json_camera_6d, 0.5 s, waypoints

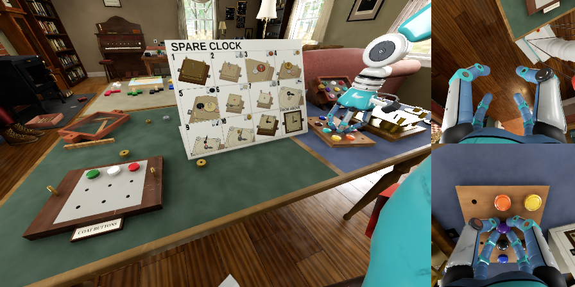R 410 -51 472, 0 80 59, -74 -40 54, 21, tips 0 -17 123, 17 0 124, 0 17 124, -17 0 124. L -446 -22 -77, 0 80 60, 80 -36 48, 61, tips 0 37 123, 37 0 123, 0 -37 123, -37 0 123. Base. Head -37 37. Camera 271, 0 -80 -60
{"right": {"position": [0.410, -0.051, 0.472], "rotation": [-0.674, 0.437, -0.596, -0.739, -0.401, 0.541], "gripper": 0.021, "thumb": [0.000, -0.017, 0.123], "index": [0.017, 0.000, 0.124], "middle": [0.000, 0.017, 0.124], "ring": [-0.017, 0.000, 0.124]}, "left": {"position": [-0.446, -0.022, -0.077], "rotation": [-0.600, -0.479, 0.640, 0.800, -0.363, 0.478], "gripper": 0.061, "thumb": [0.000, 0.037, 0.123], "index": [0.037, 0.000, 0.123], "middle": [0.000, -0.037, 0.123], "ring": [-0.037, 0.000, 0.123]}, "base": [0.000, 0.000, 0.000], "head": [-0.644, 0.646]}

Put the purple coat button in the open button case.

{"right": {"position": [0.382, -0.084, 0.421], "rotation": [-0.674, 0.436, -0.597, -0.739, -0.398, 0.543], "gripper": 0.003, "thumb": [0.000, 0.002, 0.113], "index": [-0.008, 0.000, 0.109], "middle": [0.000, -0.009, 0.108], "ring": [0.007, 0.000, 0.109]}, "left": {"position": [-0.445, -0.023, -0.077], "rotation": [-0.600, -0.481, 0.639, 0.800, -0.361, 0.479], "gripper": 0.062, "thumb": [0.000, 0.037, 0.123], "index": [0.038, 0.000, 0.123], "middle": [0.000, -0.038, 0.123], "ring": [-0.038, 0.000, 0.123]}, "base": [0.000, 0.000, 0.001], "head": [-0.642, 0.646]}
